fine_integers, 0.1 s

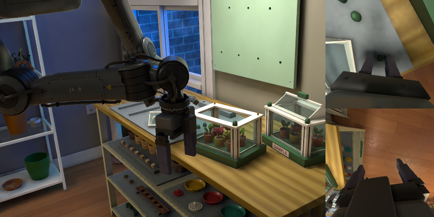R 463 22 254, 0 0 -100, 0 -100 0, 94. L 37 623 25, 0 0 -100, 38 -93 0, 34. Base. Camera 910 -600 643, -58 75 -32, 80 59 -7
46287,2202,25365,-31415,-1,1,9400,3687,62296,2506,-30792,-6040,4,3400,0,0,0

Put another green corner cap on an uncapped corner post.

46279,2224,25378,-31416,-1,0,9400,3702,62284,2478,-30783,-6048,3,0,-10,5,0
